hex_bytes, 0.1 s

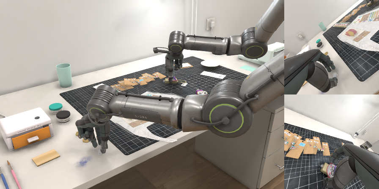R 132 575 1378, 0 100 0, 1 0 100, 60, tips 18 17 148, 28 95 149, 7 95 149, -11 48 78, -25 47 71. L -153 578 794, 0 100 0, 51 0 -86, 27, tips 18 -34 147, 28 -79 149, 7 -79 148, -12 -48 78, -25 -46 71. Camera 611, -1 44 90, 100 2 0

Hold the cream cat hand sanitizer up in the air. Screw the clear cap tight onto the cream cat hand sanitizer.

7FA7F88298008008008947FF82E8008007D98008007D58008008008008008008008097F5826800800800C4C7FD7CD80480082A803800827802800800800800800800
